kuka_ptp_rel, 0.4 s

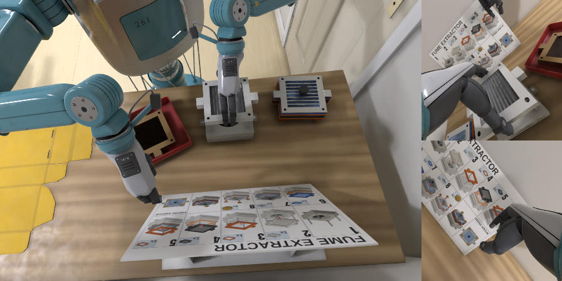R joints 108 48 -86 103 -119 86 -108, 596 -248 194, 0 -1 -100, 96 -30 0, 26, tips 15 18 124, 15 75 125, 7 44 74. L joints 86 29 -74 119 52 -81 56, 484 20 124, -1 -3 -100, -86 51 -1, 96, tips 14 23 117, 22 -116 118, 4 -116 120. Torso joints 225. Base. Camera 778 -172 705, -35 14 -92, 56 82 -9

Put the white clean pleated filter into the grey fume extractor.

R: GRIP(25.6)
L: PTP_REL {A1 -0.72, A2 0.24, A3 -0.41, A4 0.10, A5 -0.84, A6 0.51, A7 0.02}
